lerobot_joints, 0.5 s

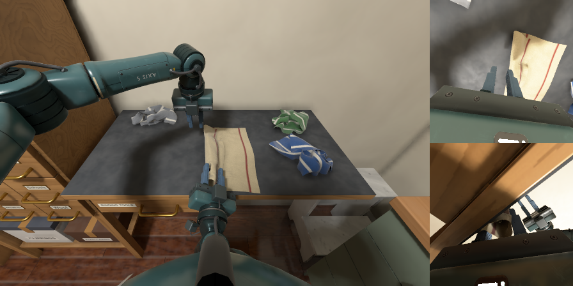R joints 8 9 -62 111 -71 -67 -80, 436 5 890, 100 -1 -1, 1 88 47, 35. L joints 95 16 -93 70 -93 84 -126, 582 62 954, 17 0 -98, 0 -100 0, 22. Torso joints 356. Base. Head 0 42. Camera 113 0 1291, 74 0 -67, 0 -100 0
{"right_j1.pos": 8.1, "right_j2.pos": 8.7, "right_j3.pos": -62.4, "right_j4.pos": 110.6, "right_j5.pos": -70.6, "right_j6.pos": -67.0, "right_j7.pos": -80.0, "right_grip.pos": 32, "left_j1.pos": 95.2, "left_j2.pos": 15.5, "left_j3.pos": -93.4, "left_j4.pos": 69.7, "left_j5.pos": -92.8, "left_j6.pos": 84.1, "left_j7.pos": -125.9, "left_grip.pos": 20, "t1.pos": 356.4, "forward.pos": 0.0, "left.pos": 0.0, "turn_left.pos": 0.0, "pan.pos": 0.1, "tilt.pos": 42.1}

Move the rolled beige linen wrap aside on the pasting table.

{"right_j1.pos": 7.0, "right_j2.pos": 9.0, "right_j3.pos": -60.7, "right_j4.pos": 112.8, "right_j5.pos": -69.6, "right_j6.pos": -65.7, "right_j7.pos": -62.1, "right_grip.pos": 23, "left_j1.pos": 95.2, "left_j2.pos": 15.6, "left_j3.pos": -93.4, "left_j4.pos": 69.7, "left_j5.pos": -92.8, "left_j6.pos": 84.2, "left_j7.pos": -125.8, "left_grip.pos": 20, "t1.pos": 355.8, "forward.pos": -0.1, "left.pos": 0.0, "turn_left.pos": 0.0, "pan.pos": 0.0, "tilt.pos": 42.1}
